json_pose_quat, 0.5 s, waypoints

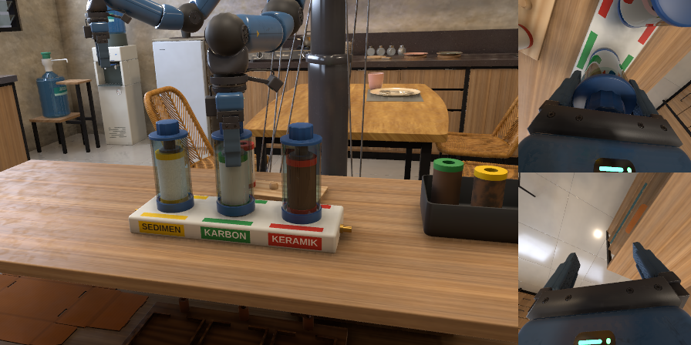R 620 -150 294, 0 0 -100, 0 100 0, 94. L 459 611 161, 0 0 -100, 34 94 0, 79. Base. Camera 733 1419 409, -35 -88 -32, -92 39 -4
{"right": {"position": [0.620, -0.150, 0.294], "rotation": [0.000, 0.000, -1.000, 0.000], "gripper": 0.094}, "left": {"position": [0.459, 0.611, 0.161], "rotation": [0.001, 0.174, 0.985, 0.002], "gripper": 0.079}, "base": [0.000, 0.000, 0.000]}

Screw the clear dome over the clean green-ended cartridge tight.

{"left": {"position": [0.460, 0.610, 0.160], "rotation": [0.001, 0.651, 0.759, 0.001], "gripper": 0.069}}
